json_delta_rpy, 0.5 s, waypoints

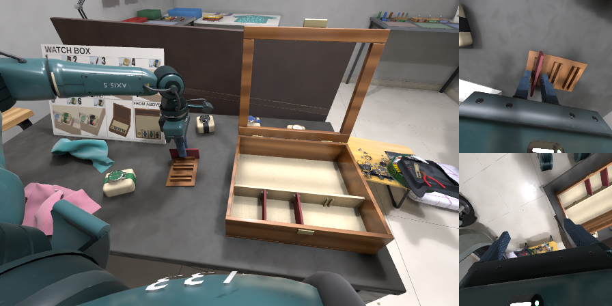R 386 -287 364, 0 0 -100, 0 100 0, 110. L 442 349 43, 0 0 -100, -90 -44 0, 22. Base. Head 25 43. Camera 104 35 438, 66 31 -68, 42 -91 0

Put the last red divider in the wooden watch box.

{"right": {"position": {"x": 0.0, "y": 0.0, "z": 0.2}}, "left": {"position": {"x": 0.3, "y": -0.9, "z": -10.6}, "grip": 0.00}, "base": {"forward": -0.1, "left": -0.1, "turn_left": 0.0}}
